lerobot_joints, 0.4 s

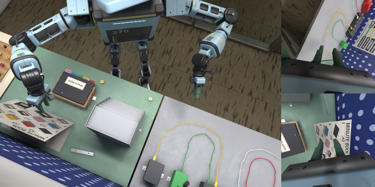R joints 92 69 -52 100 -107 100 -43, 507 -470 325, 35 -12 -93, 85 -37 37, 35. L joints 59 76 -57 126 37 -53 -35, 496 347 164, 73 -8 -68, 68 -8 73, 30. Torso joints 483. Base. Camera 827 -55 1324, -31 6 -95, 14 99 2
{"right_j1.pos": 91.8, "right_j2.pos": 68.7, "right_j3.pos": -52.3, "right_j4.pos": 99.7, "right_j5.pos": -107.5, "right_j6.pos": 99.8, "right_j7.pos": -42.9, "right_grip.pos": 31, "left_j1.pos": 58.6, "left_j2.pos": 76.0, "left_j3.pos": -57.0, "left_j4.pos": 125.9, "left_j5.pos": 37.0, "left_j6.pos": -52.8, "left_j7.pos": -35.1, "left_grip.pos": 28, "t1.pos": 483.0, "forward.pos": 0.0, "left.pos": 0.0, "turn_left.pos": 0.0}

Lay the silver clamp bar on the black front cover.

{"right_j1.pos": 91.6, "right_j2.pos": 69.4, "right_j3.pos": -52.2, "right_j4.pos": 100.1, "right_j5.pos": -107.1, "right_j6.pos": 99.5, "right_j7.pos": -43.0, "right_grip.pos": 31, "left_j1.pos": 58.6, "left_j2.pos": 76.1, "left_j3.pos": -56.9, "left_j4.pos": 126.5, "left_j5.pos": 36.6, "left_j6.pos": -53.2, "left_j7.pos": -34.6, "left_grip.pos": 28, "t1.pos": 483.0, "forward.pos": 78.6, "left.pos": 54.0, "turn_left.pos": 3.6}
